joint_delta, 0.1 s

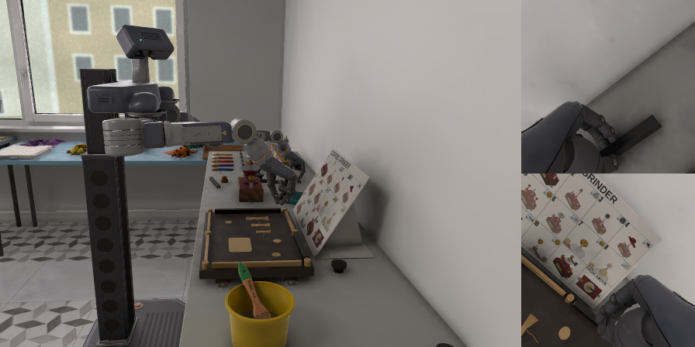R joints 86 96 -88 95 94 -54 3, 489 -418 183, 1 0 -100, 99 11 1, 0, tips 15 41 124, 24 50 125, 7 50 125, -10 41 60, -21 40 54. L joints 39 68 -61 34 61 -50 -11, 699 414 15, 0 0 -100, -100 -1 0, 10, tips 15 -34 124, 24 -58 126, 6 -58 126, -10 -40 61, -21 -40 55. Torso joints 529. Base. Camera 321 -1491 555, 10 96 -26, 100 -10 2

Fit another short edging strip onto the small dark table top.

R501500500501500500500500t500503499i499498499m500499499r500500500l500500500 L508510502520495481513490t502478492i498511496m499511495r500500499l500501499 B500500500
